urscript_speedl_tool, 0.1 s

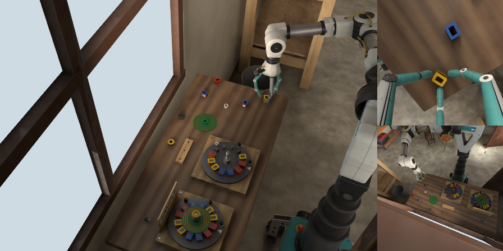R 344 1367 1294, 1 100 -9, -4 9 100, 39, tips 0 -26 199, 22 13 200, -22 13 200. Base. Camera 1386, 0 77 64, 100 0 0

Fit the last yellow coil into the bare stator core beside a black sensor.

speedl(in_tool([0.000, 0.000, 0.000, 0.00, 0.00, 0.00]), a=5)
rq_move(203)
set_thumb([0.000, 0.019, 0.000])
set_index([-0.029, -0.018, 0.000])
set_middle([0.019, -0.008, 0.000])
set_base([0.000, 0.000, 0.00])
